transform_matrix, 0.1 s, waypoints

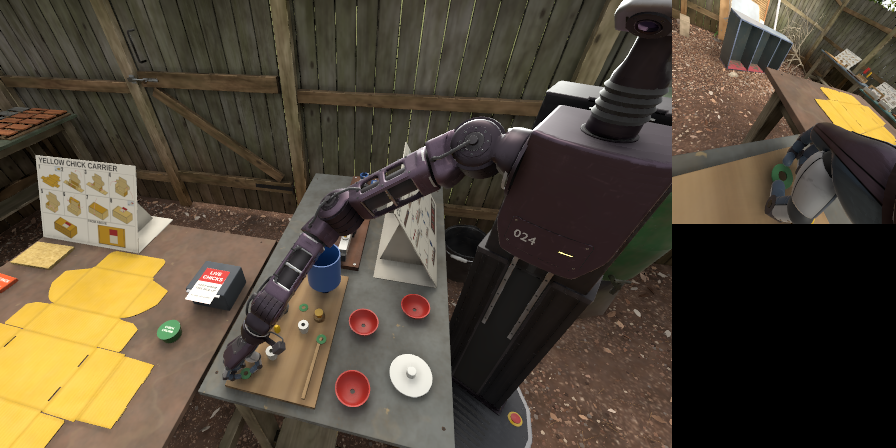R 550 -387 17, 4 11 -99, 93 -37 0, 11, tips 14 22 91, 15 54 92, 5 37 55, -8 34 49, -18 34 45. Base. Camera 622 4 758, -54 -54 -65, -69 73 -3
matrix: 0.370 0.928 0.043 0.550 0.921 -0.373 0.115 -0.387 0.122 -0.003 -0.992 0.017; gripper: 0.011; thumb: 0.014 0.022 0.091; index: 0.015 0.054 0.092; middle: 0.005 0.037 0.055; ring: -0.008 0.034 0.049; little: -0.018 0.034 0.045
base: 0.000 0.000 0.000

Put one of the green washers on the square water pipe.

matrix: 0.370 0.928 0.044 0.550 0.921 -0.373 0.114 -0.387 0.122 -0.002 -0.992 0.047; gripper: 0.000; thumb: 0.014 0.026 0.090; index: 0.016 0.049 0.089; middle: 0.005 0.038 0.054; ring: -0.008 0.035 0.047; little: -0.018 0.034 0.043
